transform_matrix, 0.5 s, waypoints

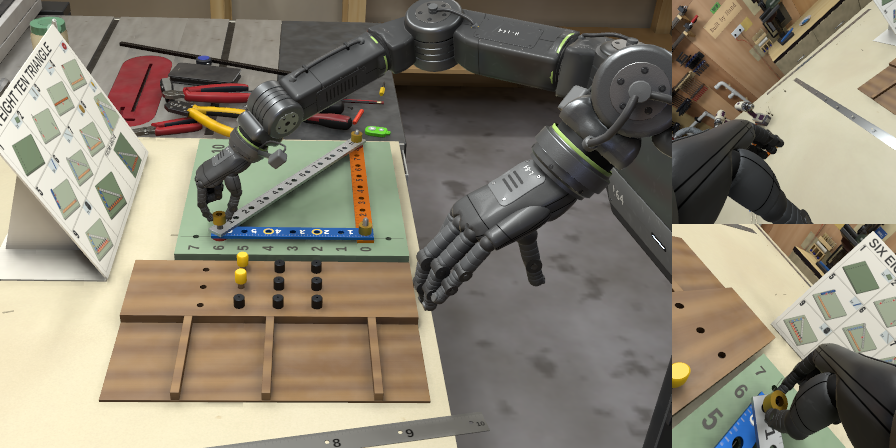R 665 -331 68, 0 0 -100, 100 2 0, 8, tips 13 24 104, 13 52 105, 5 38 53, -8 35 47, -18 35 43. L 471 319 393, 0 0 -100, -100 0 0, 81, tips 13 10 103, 18 -89 104, 3 -90 105, -11 -90 102, -24 -88 86. Base. Camera 710 879 829, -16 -82 -54, -98 17 3
right matrix: -0.024 1.000 -0.002 0.665 1.000 0.024 0.002 -0.331 0.002 -0.002 -1.000 0.068; gripper: 0.008; thumb: 0.013 0.024 0.104; index: 0.013 0.052 0.105; middle: 0.005 0.038 0.053; ring: -0.008 0.035 0.047; little: -0.018 0.035 0.043
left matrix: 0.000 -1.000 -0.002 0.471 -1.000 0.000 -0.001 0.319 0.001 0.002 -1.000 0.393; gripper: 0.081; thumb: 0.013 0.010 0.103; index: 0.018 -0.089 0.104; middle: 0.003 -0.090 0.105; ring: -0.011 -0.090 0.102; little: -0.024 -0.088 0.086
base: 0.000 0.000 0.000

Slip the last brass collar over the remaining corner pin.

right matrix: -0.024 1.000 -0.002 0.665 1.000 0.024 0.002 -0.331 0.002 -0.002 -1.000 0.057; gripper: 0.000; thumb: 0.014 0.036 0.101; index: 0.015 0.040 0.101; ring: -0.008 0.035 0.048
left matrix: 0.000 -1.000 -0.001 0.471 -1.000 0.000 -0.001 0.319 0.001 0.001 -1.000 0.393
